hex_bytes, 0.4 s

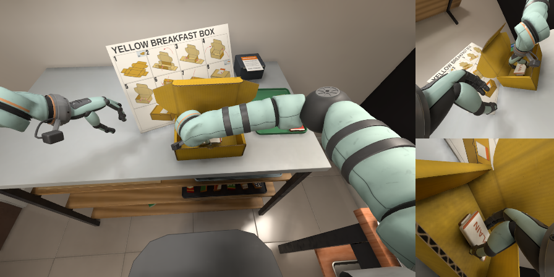R 7 515 378, 34 94 3, -8 0 100, 51, tips 13 9 105, 17 73 106, 4 73 106. L -243 366 309, 28 96 8, -49 22 -84, 28, tips 13 -19 105, 18 -60 105, 3 -60 105. Base. Camera 1404, 1 81 58, 100 -1 0

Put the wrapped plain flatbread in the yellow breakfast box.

80780481E8008008008B87FB7848108018518007FC838807800800800800800800A8B800800800800800800800800800800800800
